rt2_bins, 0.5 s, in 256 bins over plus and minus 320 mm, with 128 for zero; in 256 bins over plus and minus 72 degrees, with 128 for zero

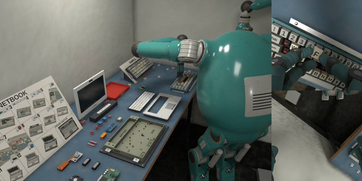R 290 -231 263, 0 0 -100, 0 100 0, 126, tips 0 -75 146, 12 74 147, -12 74 147. L 376 131 71, 0 1 -100, 96 -29 -1, 5, tips 0 12 145, 12 -14 147, -12 -7 146. Base. Camera -949 759 710, 86 -21 -46, -25 -97 -2

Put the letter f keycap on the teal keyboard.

0 128 128 128 128 128 128 0 128 128 128 128 128 128 128 128 128 119 117 122 128 128 132 251 128 128 128 128 128 128 128 128 128 128 128 128
